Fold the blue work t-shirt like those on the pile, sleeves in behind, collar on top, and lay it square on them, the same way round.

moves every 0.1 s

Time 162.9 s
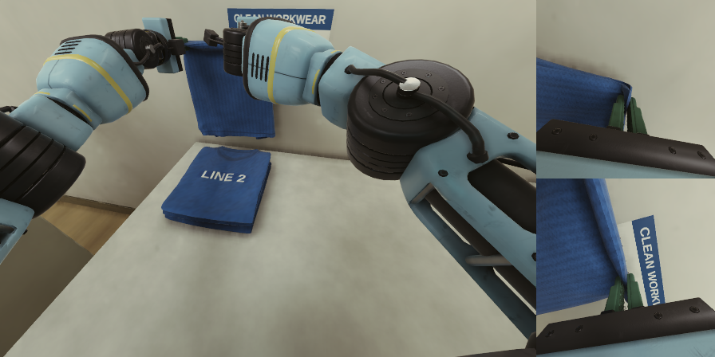C543 R492527413507507599501400507007e535529298 L441527421517508598501400508008e428538292 E494543

R501511498 L499512500
R501513498 L500514499
R500514497 L499515498
R499515496 L498516497
R499515495500500499500e508499501 L498516496
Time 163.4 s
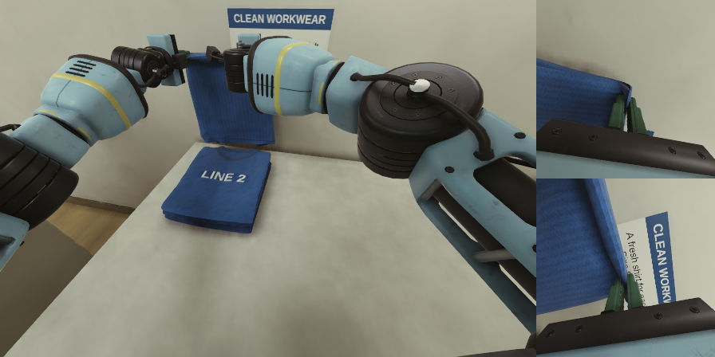C543 R492535412507507599501400507007e539530300 L441535420517508598501400508008e422544291 E494543

R500515493e508495501 L498515493
R499513490499501500500e508495500 L497514490499500500500
R498512488 L497512488
R498510486499501500500 L497509487499500500500
R498509485498501500500 L497509485498500500500
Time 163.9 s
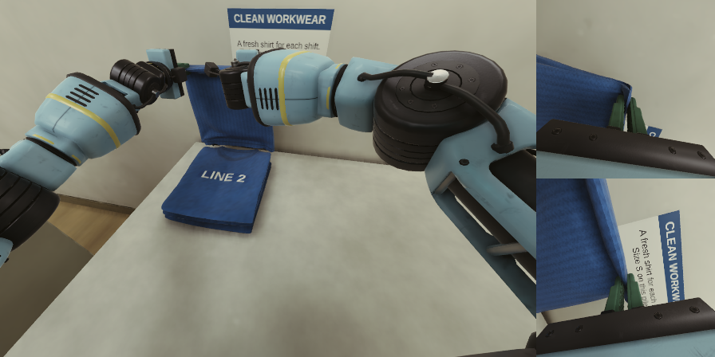C543 R491542406508510599500400510007e543527300 L440542415517510598501400510008e411552288 E494543

R498507485498502500500 L496507484
R498507485 L496507484499500500500
R497509485498501500500 L496508485498500500500
R498510485498501500500 L497509486498500501500
R498510486498501500500 L498510486498500501500
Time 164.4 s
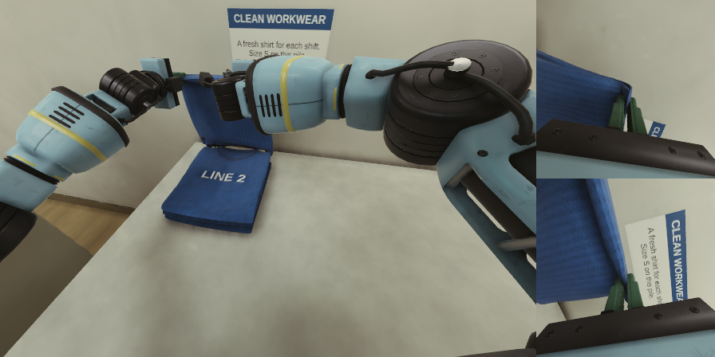C543 R489547398510513599501401513007e546525301 L439547406517513598502401513008e402559283 E494543

R498511486498501500500 L498512486498499500500
R498512487498501500500 L497512487498499500500
R498512487498501500500 L497512487498500500500
R498512487498501500500 L497511487498500501500
R498512486498501500500 L498512486498500501500
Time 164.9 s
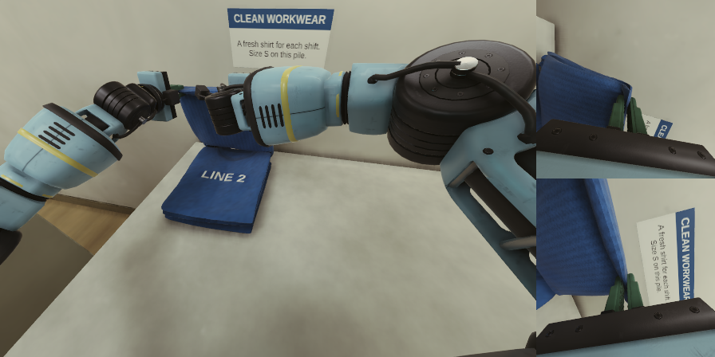C543 R488553390511517598502402517007e548525301 L438553399517517597503402517008e396564279 E494543

R499512486498501500500e499498500 L498512486498500500500
R499512487 L498512487498500500500
R498512487498501500500 L497511487498500500500
R498513486 L498512487498500500500
R498511486498501501500 L497512487498500501500
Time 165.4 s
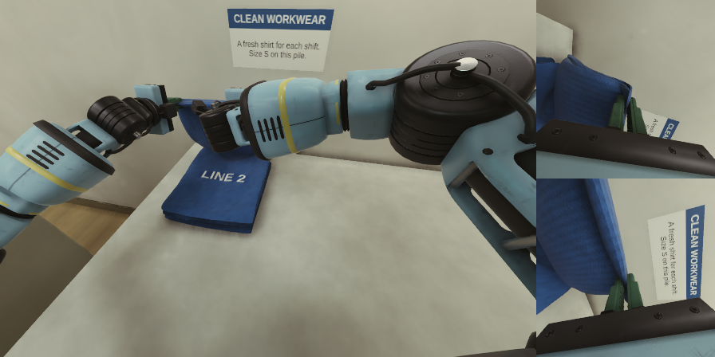C543 R487560383512521597502402521007e548525301 L437560392517521596503402521008e390568274 E494543

R498512487498501500500 L498512486498500501500
R498512487498501500500 L498512486498500500500
R498512486498501500500 L498512487498500500500
R498512486498501500500 L497512487498500500500
R498512487498501500500 L498512487498500500500
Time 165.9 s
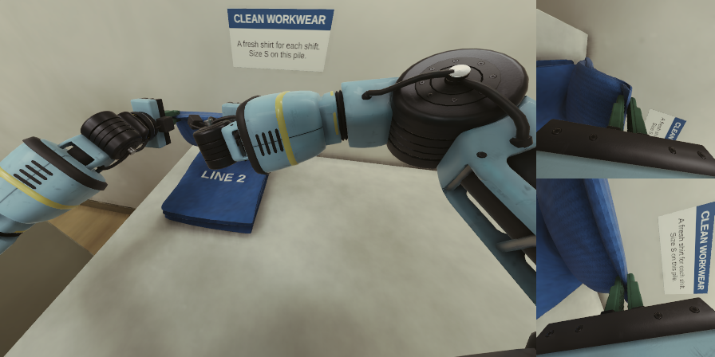C543 R486566376514525596503403524007e548527301 L435566385517525595504403524008e386571269 E494543

R498512487498501500500e498500499 L498512487498500501500
R498512487498501500500 L498512487498500501500e491501491
R498512487498501500500 L498512487498500500500
R498512486 L498512487498500500500
R499514486498500500500 L498514487
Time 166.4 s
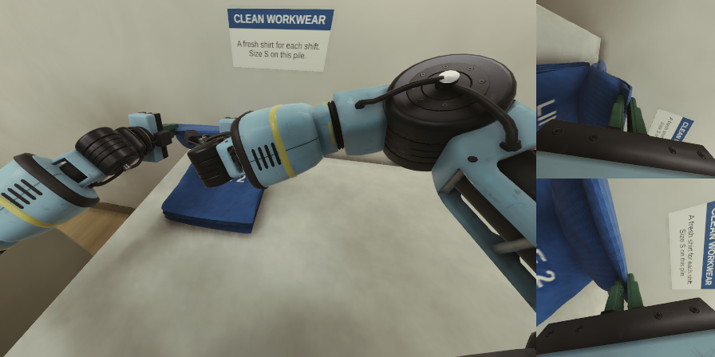C543 R485573369515528595504404527007e547528301 L434573378517528595505404528008e381573264 E494543

R499512487 L498511487499500500500
R498512488498501500500 L498512487498500500500
R498512487 L497512487498499501500
R498512487498501501500 L498513487
R499512487 L498512487498500500500
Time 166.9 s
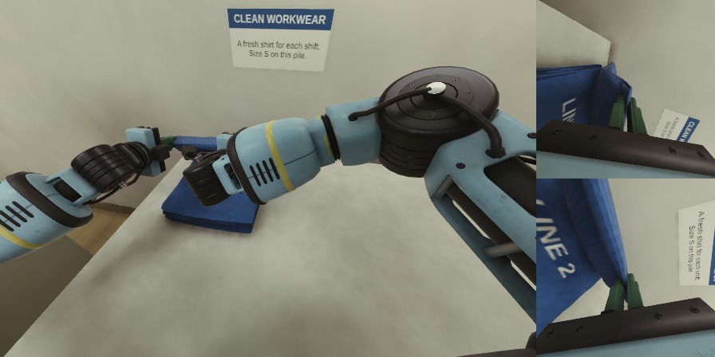C543 R484578362515530594505405530007e546531302 L433579371516530594505405530008e378576259 E494543

R499513487498500500500 L498513487
R499512487 L499512487498500500500
R499512488499501500500 L498512488
R498511489499501500500e495502499 L498510489499500501500
R498509490498500500500 L499509490
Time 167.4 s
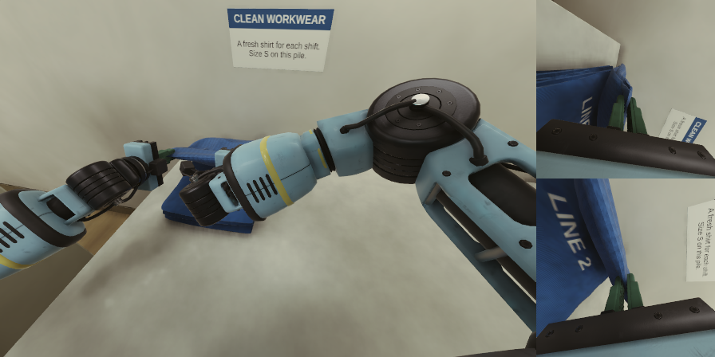C543 R483585355515533593505406532007e544534302 L432586364516533593506406533008e375578254 E494543

R499506492 L499507492499500500500
R500506494 L499506494
R500503497 L500503497499500500500
hold
L500500500
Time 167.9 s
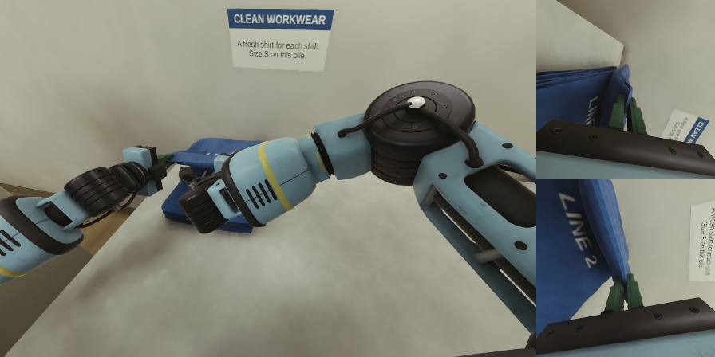C543 R483587353515534593505406533007e544534302 L432588362516534593506406534007e374579252 E494543

R500500500
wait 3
R500502497499501500500 L499502498
R500504495 L499504495499500500500
R499506493499500500500 L499505493498500500500
R499507492498500500500 L499506492498500500500
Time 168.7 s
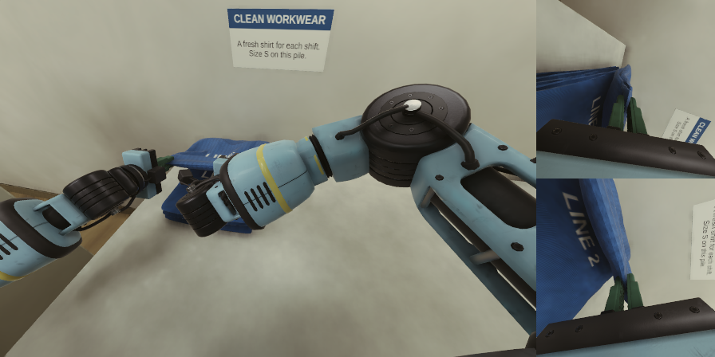C543 R482589351516535593505406534007e543535302 L432589360516535592506406535007e373579250 E494543

R499508491497500500500 L499508491498500501500
R499509490497500501500 L498510490497500501500
R499510489497500501500 L498510489497500500500
R499510489497500500500 L499510488497500500500
R499510488497500500500 L499510488497500501500
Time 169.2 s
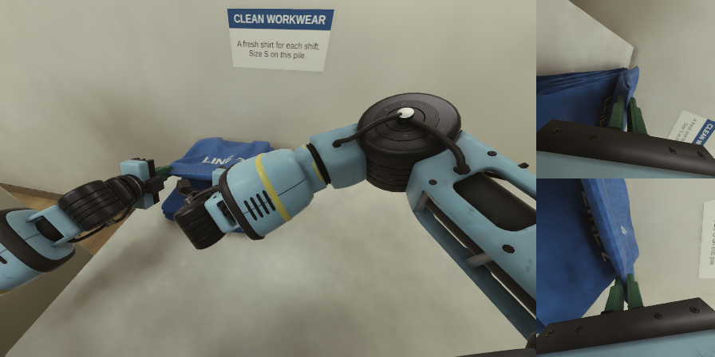C543 R482593347515539591506408538007e542538302 L431593355516539591506408538007e371579247 E494543

R499510488497500501500 L499510489497500501500
R499510488497500501500 L498510489497500500500
R499510489497500500500e495503499 L498510489497499500500
R498510489497500500500 L499510488497500501500
R499510489497500501500 L499510489497500501500
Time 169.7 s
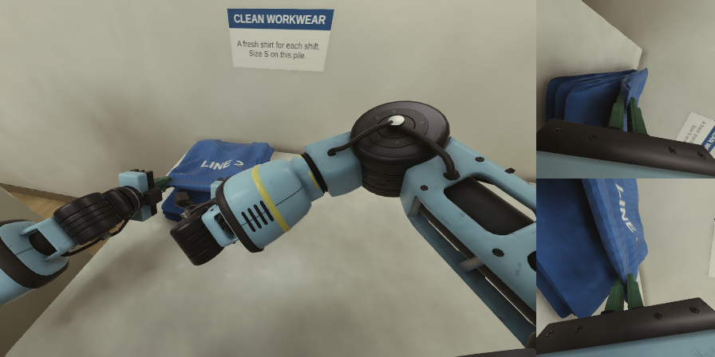C543 R481599340515544589507410543007e541540302 L431599349515544588507410543007e370579243 E494543

R500511488497501501500 L498510489497500500500
R500510489497501500500 L499510489497500500500e496496495
R498509490497500500500 L499509490497500501500
R499508492497500500500 L499507492497500501500
R500506493497500500500 L499507493
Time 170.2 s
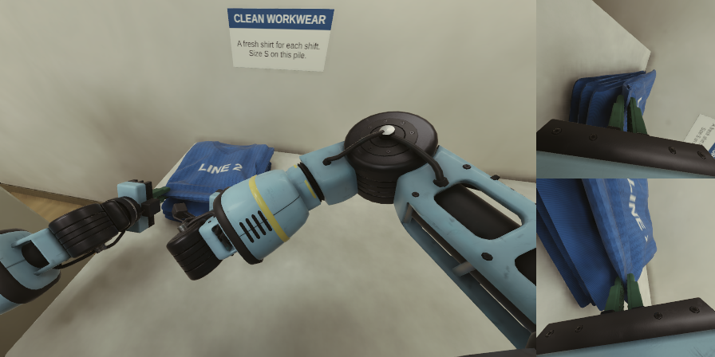C543 R481604335515548586508412547007e540543302 L430604343515548586508413548007e368578240 E494543

R500505495 L499505495
R500503497 L499503497499500500500
L500501499
hold
hold
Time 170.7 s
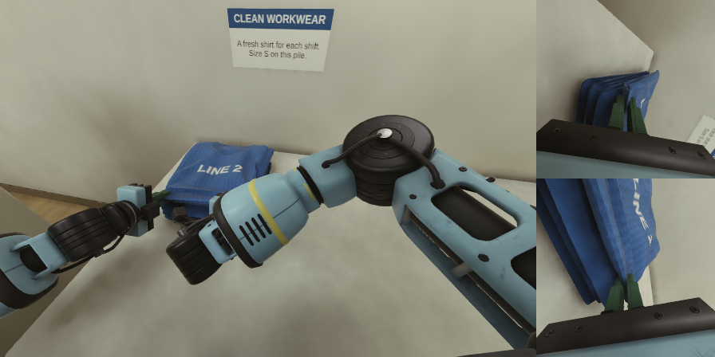C543 R481605333515549586508413549007e540544302 L430605342515549586508413549007e367578239 E494543

R500501497 L500500497
R501501495 L501501495
R502502494 L501502494
R502502494 L502503494
R502502494 L501503494
